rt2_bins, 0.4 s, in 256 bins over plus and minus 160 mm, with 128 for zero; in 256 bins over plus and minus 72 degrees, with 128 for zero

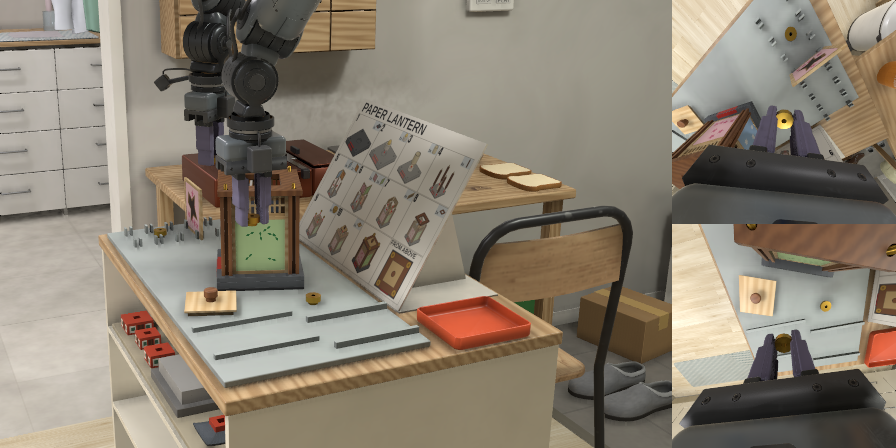R 309 -109 931, 0 0 -100, 100 -1 0, 22. L 358 226 941, 0 0 -100, 76 65 0, 22. Base. Camera -182 -1397 1362, 42 85 -31, 90 -44 2

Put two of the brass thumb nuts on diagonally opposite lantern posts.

0 127 175 160 128 128 204 255 169 64 154 128 128 164 255 128 128 128
